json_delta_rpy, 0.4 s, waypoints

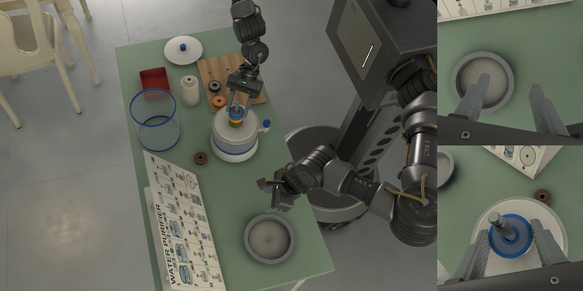R 498 8 928, 39 50 -77, 79 -61 0, 50. L 497 348 942, 32 -13 -94, -38 -92 0, 50. Camera 750 748 2077, -12 -47 -87, -97 25 0

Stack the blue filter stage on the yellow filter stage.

{"right": {"position": {"x": -1.5, "y": -2.5, "z": 2.2}, "grip": 0.58}, "left": {"position": {"x": 0.1, "y": -0.1, "z": 0.0}}}
